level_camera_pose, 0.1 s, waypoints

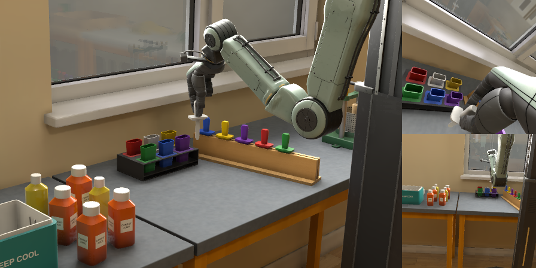R 6 492 1868, 1 100 0, -30 1 95, 0, tips 19 42 148, 22 68 150, 8 54 76, -13 52 68. Base. Camera 702, 1 29 96, 100 -3 0
R502623717501600500470501595000t500500500i500500500m500500500r500500500 B500500500

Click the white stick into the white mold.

R494623720500600500462501592001t501511496i502488496
